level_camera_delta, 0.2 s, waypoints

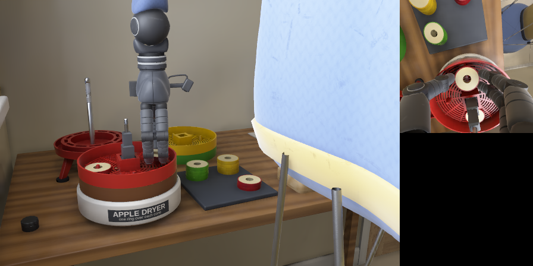R -98 277 804, 1 100 -1, 11 -1 -99, 49, tips 0 -36 176, 15 35 178, -15 36 178. Base. Camera 400, 0 28 96, 100 0 0

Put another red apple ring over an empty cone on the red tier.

R501509500501500500485t500504499i500497499m500497499 B500500500
